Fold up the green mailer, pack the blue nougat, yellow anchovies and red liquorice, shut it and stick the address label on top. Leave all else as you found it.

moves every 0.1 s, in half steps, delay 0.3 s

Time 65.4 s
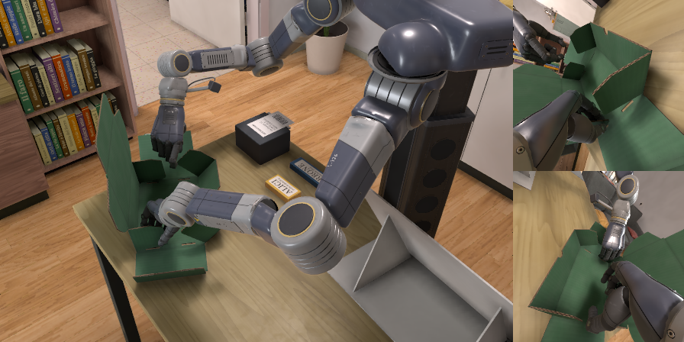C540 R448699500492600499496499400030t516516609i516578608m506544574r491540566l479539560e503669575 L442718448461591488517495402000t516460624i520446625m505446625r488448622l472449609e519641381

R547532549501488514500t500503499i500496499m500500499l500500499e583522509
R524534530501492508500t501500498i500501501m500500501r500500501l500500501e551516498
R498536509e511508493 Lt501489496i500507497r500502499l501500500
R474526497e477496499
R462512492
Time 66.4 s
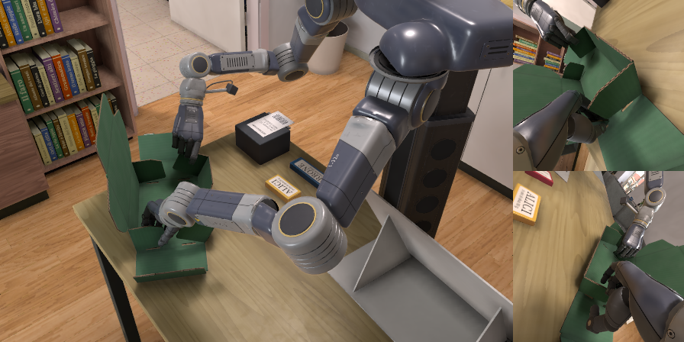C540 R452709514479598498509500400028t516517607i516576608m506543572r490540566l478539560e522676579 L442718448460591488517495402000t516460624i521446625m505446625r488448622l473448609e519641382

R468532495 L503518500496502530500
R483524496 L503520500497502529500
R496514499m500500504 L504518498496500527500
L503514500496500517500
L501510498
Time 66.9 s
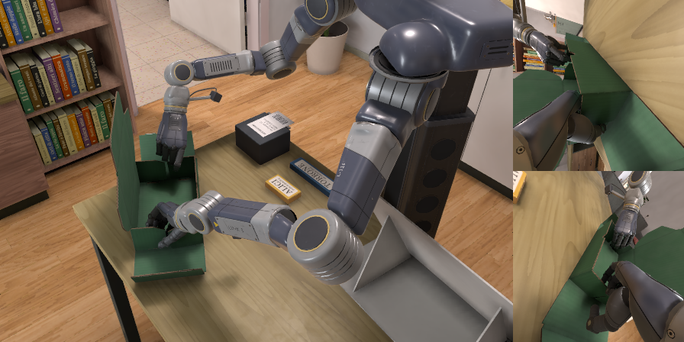C540 R442714512479598498509500400028t516517607i516576608m506544573r490540566l478539560e513673578 L442720448439578486516495401000t516460624i521446625m505446625r488447622l473448609e525645380

Rm500500504
hold
R504510498
R505510491 L500518497
R507506482501502498500m500501503 L500524497
R507498479 Lt501488496i500506498m500503499r500501499
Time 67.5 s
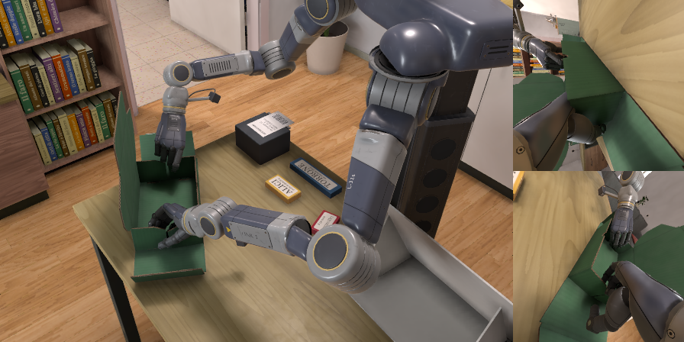C540 R442714512479598498508500400028t516517607i516576608m506543574r490540566l478539560e512673577 L442721448432572485516495401000t515460624i521447625m505446625r488447622l473448609e533654381

R507484485
R507454495e489486514 L502522494
R504428508497502500500m500500499
R491434529482508500500m500500498
R479454547463514501500m500500498
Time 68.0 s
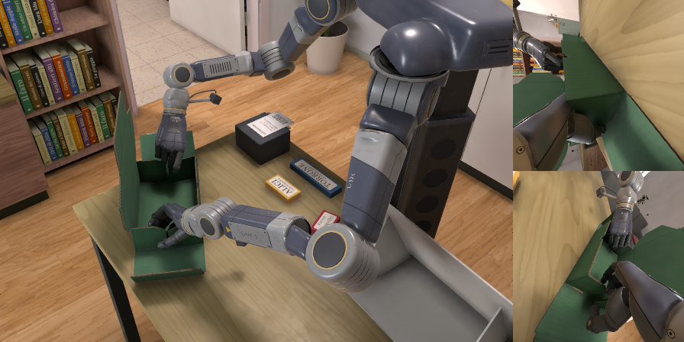C540 R443713509480598498508500400028t516517607i516576608m506544577r490540566l478539560e511673576 L442721449432572485517496401000t515461624i521447625m504447625r487448621l473448609e532654381

R473468558455516502500
R473470561453516500500m500500499
R475470562453518500500
R475472562453518500500
R476474563456516500500e515506497
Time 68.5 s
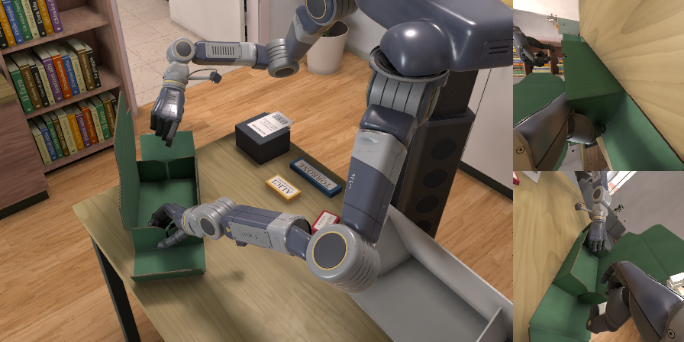C540 R440698517478595478499477403028t516517607i516576608m506544575r490540566l478539560e517674580 L442721449432572485517496401000t515460624i521447625m504447625r487448621l473448609e532654381

R478476562459516500500e507502501
R487486538473510501500
R495496512
hold
hold
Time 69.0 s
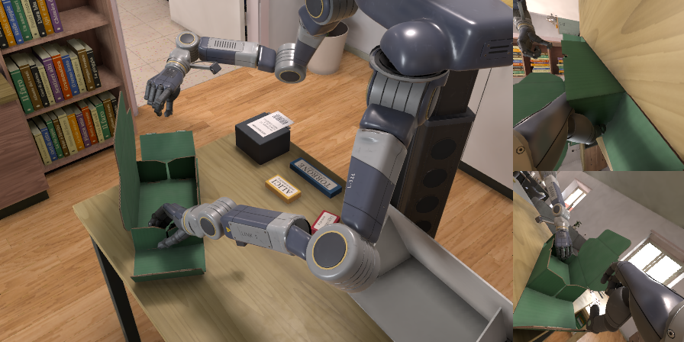C540 R433690534471578444485439422028t516517607i516576608m506544574r490540566l478539560e523676578 L442721449432572485517496401000t515461624i521447625m504447625r487448621l473448609e532654381

hold
hold
R501500496
hold
R503500497
hold
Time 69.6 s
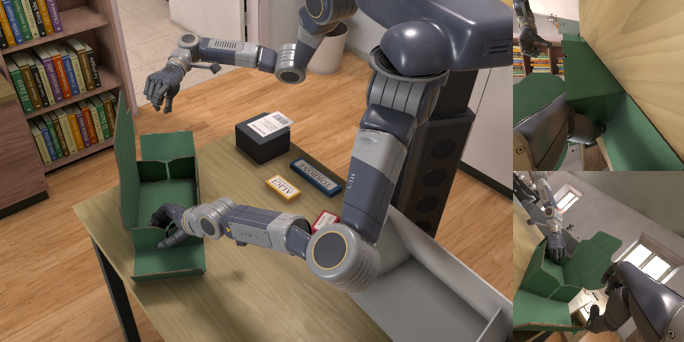C540 R432689535470575442485436425028t516517607i516576608m506544574r490540566l478539560e523677578 L442721449432572485517496401000t515461624i521447625m504447625r487448621l473448609e532654381

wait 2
Rt500500501i500501502m500500501
Rt501496508i500507510m500501511r500499505
Rt502487515i501518516m499511532r499501525l501497513
Rt498477515i502523513m498541546r498527550l499509537
Rt498477508i504517506m498554538r498558548l494542546
